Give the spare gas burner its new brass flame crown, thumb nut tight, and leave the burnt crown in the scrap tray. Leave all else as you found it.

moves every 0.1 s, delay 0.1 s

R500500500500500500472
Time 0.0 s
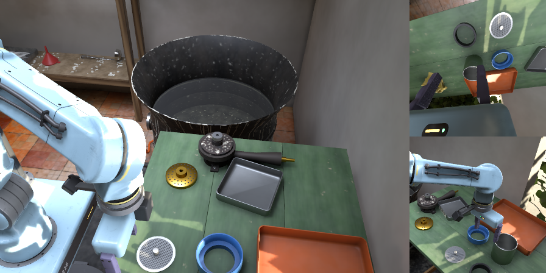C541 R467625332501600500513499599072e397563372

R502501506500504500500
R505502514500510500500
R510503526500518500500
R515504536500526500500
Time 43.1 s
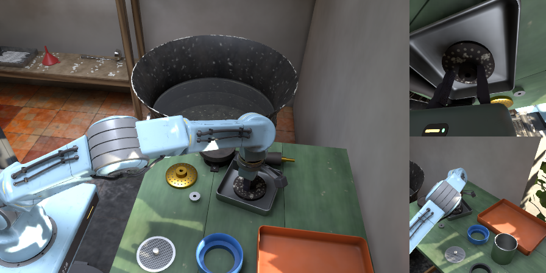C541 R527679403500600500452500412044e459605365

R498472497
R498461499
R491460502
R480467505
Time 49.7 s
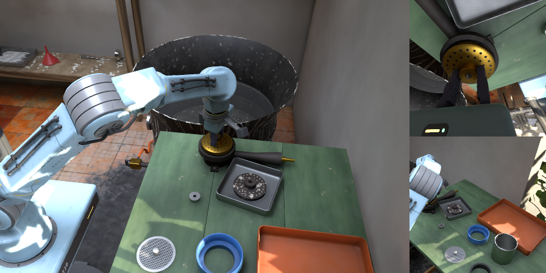C541 R505666432500600500452500412030e449592378

R500501500
hold
hold
R500501500500500500513
hold
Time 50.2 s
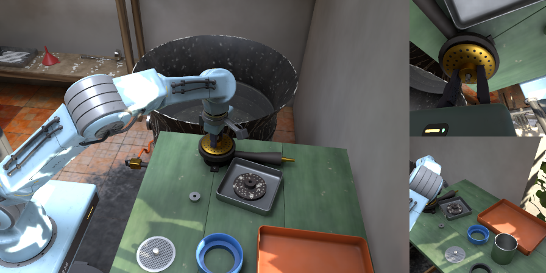C541 R505667432500600500452500412030e449592378

R500501500
hold
R499496499
R499487498
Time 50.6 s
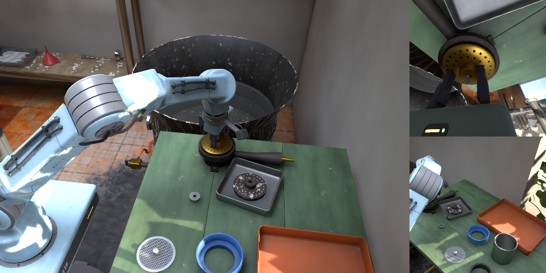C541 R505667432500600500452500412043e449592378

R498480495
R498478493
R495484486
R490493476
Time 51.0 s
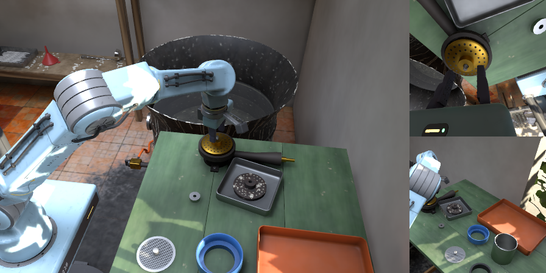C541 R504659430500600501452501412043e446589377

R486498464
R483500456
R482502452
R481502450
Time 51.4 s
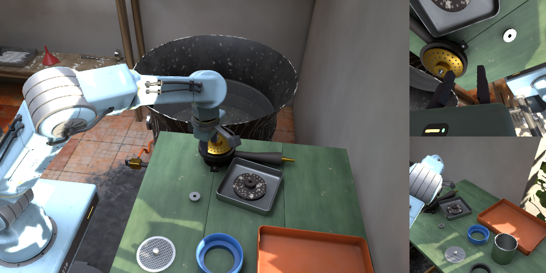C541 R497659411500600500452500412043e435581365

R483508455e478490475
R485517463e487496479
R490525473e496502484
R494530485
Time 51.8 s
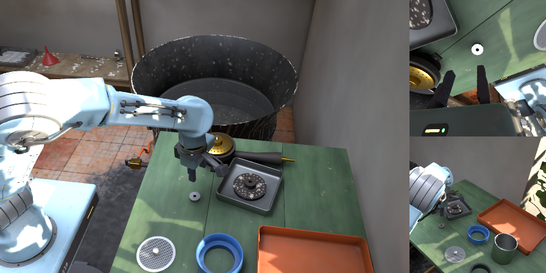C541 R491664395500600500452500412043e428578357

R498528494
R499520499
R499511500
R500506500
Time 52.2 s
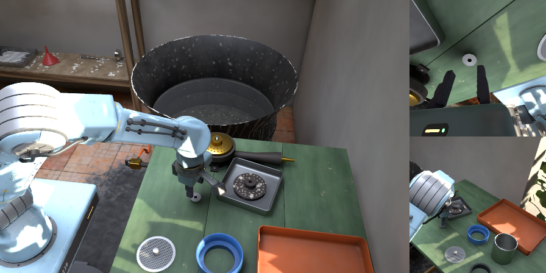C541 R489675393500600500452500412043e431581354

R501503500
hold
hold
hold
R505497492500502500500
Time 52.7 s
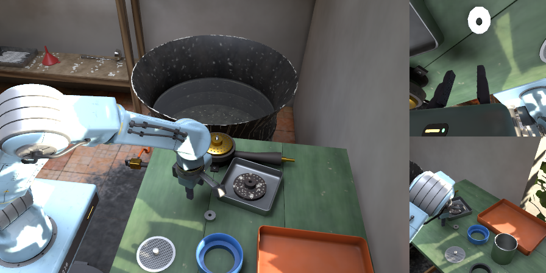C541 R490675393500600500452500412043e432581354

R511495483500505500500
R517495474500507500500
R520497470500507500500
R516506475500507500500
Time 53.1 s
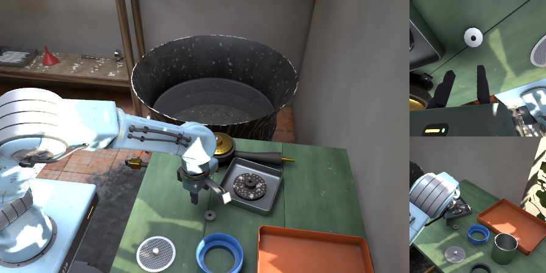C541 R495673384500600500446500416043e432583350

R510515484500507500500
R505520493500505500500
R502520498
R501515502
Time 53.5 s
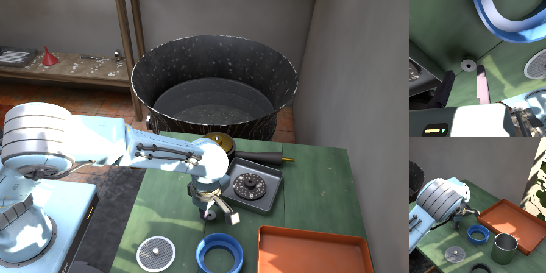C541 R499679378500600500439500421043e436586348

R501508503
R501503501
hold
R500500500
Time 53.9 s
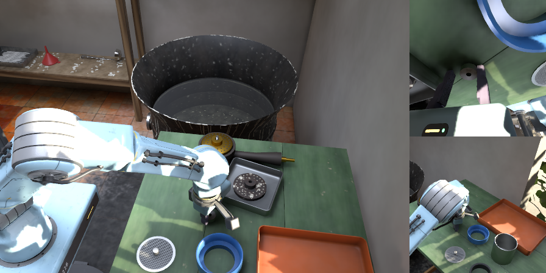C541 R500683379500600500439500421043e438588348

R500500501500501500460
R500500500500501500460
R500500500500500500460
hold
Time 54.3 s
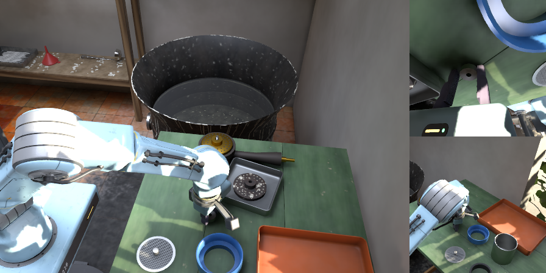C541 R500683379500600500438500422029e438588348

hold
hold
hold
hold
R501490500500497500500
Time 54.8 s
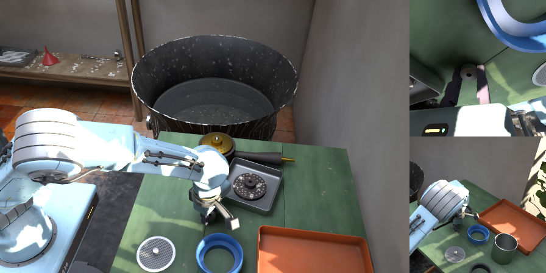C541 R500683379500600500438500421028e438588348

R501479499500494500500
R501467499500491500500
R502458500500488500500
R502453505499485500500
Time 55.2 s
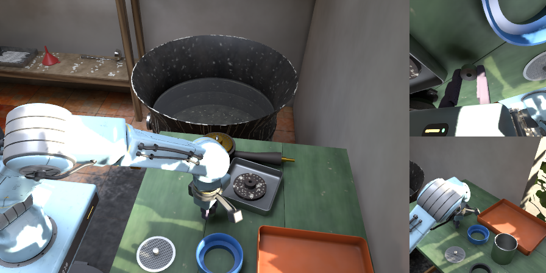C541 R500675379500600500445500416028e434585348

R503454511499483500500
R505464524500482501500
R506477536500482501500
R507489546500483500500
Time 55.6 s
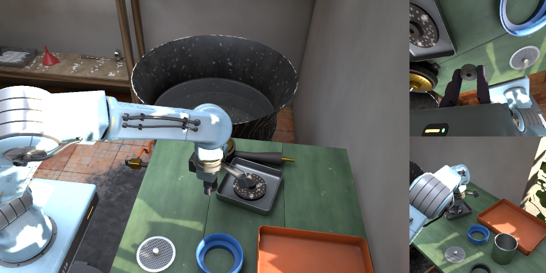C541 R501656384500600500468500405028e430581352

R507496551500484500500e520509518
R507499552500485500500e523512521
R507500553500485500500
R506500553500484500500
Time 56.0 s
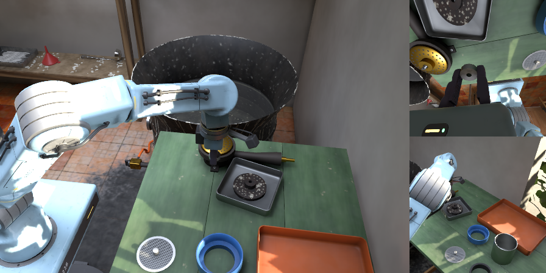C541 R505653408500600500495500400028e441586364

R506501550500485500500
R506506542500486500500
R504510533501488500500
R502511519501491500500
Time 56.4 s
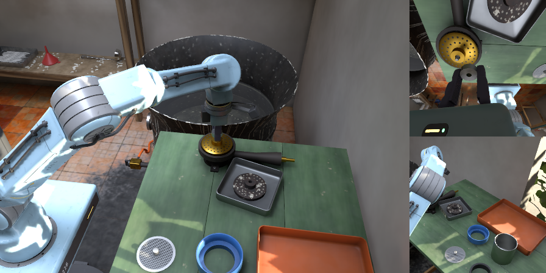C541 R507654427500600499515499401028e447590373

R501509509500494499500
R501507502
R501504500500499500500
hold
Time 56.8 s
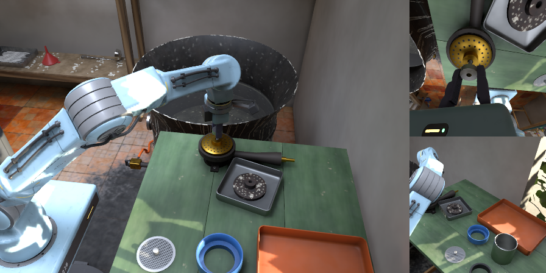C541 R508658432500600500524500403028e450593376

R500500500
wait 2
R500503500
R500506500
R500507500
